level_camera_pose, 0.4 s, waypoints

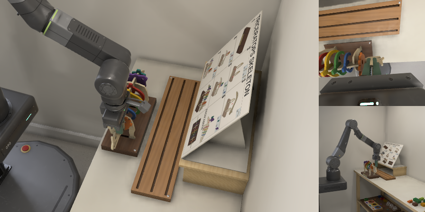R -116 920 695, 2 100 5, -25 6 -97, 6. Camera 1072, 0 76 65, 100 0 0
R471730424502600505475506403006

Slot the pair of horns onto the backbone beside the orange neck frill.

R471731424502600506475506403000
